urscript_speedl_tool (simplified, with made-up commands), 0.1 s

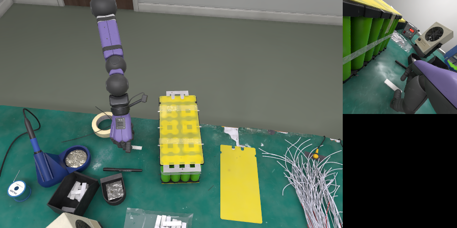R -144 862 519, 11 99 0, -1 0 -100, 10, tips 18 27 104, 18 68 105, 6 37 87, -9 32 78, -18 32 70. Base. Camera 883, 1 79 61, 100 -1 0

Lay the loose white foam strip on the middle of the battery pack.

speedl(in_tool([-0.003, 0.007, 0.010, 0.00, 0.00, 0.00]), a=5)
rq_move(227)
set_thumb([0.000, 0.000, 0.000])
set_index([0.000, 0.000, 0.000])
set_middle([0.000, 0.000, 0.000])
set_ring([0.000, 0.000, 0.000])
set_little([0.000, 0.000, 0.000])
set_base([0.000, 0.000, 0.00])
